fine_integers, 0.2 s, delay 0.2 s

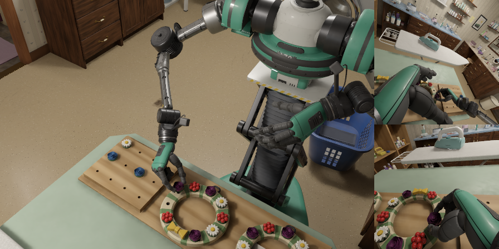R 542 -132 70, 13 67 -73, 98 -19 0, 17, tips 15 24 124, 16 68 126, 6 45 63, -11 43 56, -22 42 50. L 432 76 374, -2 -90 -44, -99 -3 12, 96, tips 15 12 123, 21 -106 124, 4 -106 125, -13 -107 122, -28 -104 102. Camera 1141 282 1021, -61 -39 -69, -54 84 1
54159,-13232,7048,-19723,-16252,-7742,1739,1502,2383,12427,1564,6761,12577,635,4482,6294,-1052,4265,5571,-2220,4207,5046,43211,7584,37437,15948,-14261,8677,9600,1504,1196,12310,2111,-10563,12425,398,-10616,12531,-1256,-10692,12153,-2812,-10439,10221

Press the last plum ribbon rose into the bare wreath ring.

54168,-13213,5873,-19755,-16242,-7781,193,1802,4183,12027,1791,4921,12057,637,4488,6292,-1074,4286,5558,-2178,4208,5031,43189,7584,37443,15945,-14261,8679,9600,1502,1195,12310,2112,-10563,12425,398,-10616,12531,-1257,-10692,12153,-2813,-10439,10221
